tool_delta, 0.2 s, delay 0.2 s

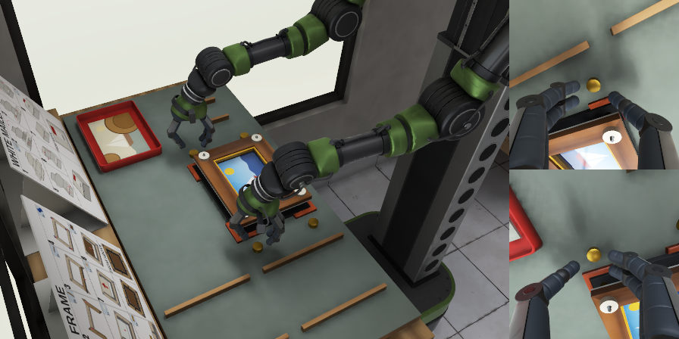R -119 950 1043, 4 100 2, 96 -4 28, 38, tips 0 -28 145, 12 27 147, -12 27 147. L 53 949 734, 4 100 0, -100 4 2, 38, tips 0 28 146, 12 -27 147, -12 -27 147. Base. Camera 1886, 3 71 70, 100 -5 0

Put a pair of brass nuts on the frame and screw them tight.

R500498535500500500499t500501501i500500500m500500500 L500501535501500499499t500500500i500500500m500501499 B500500500
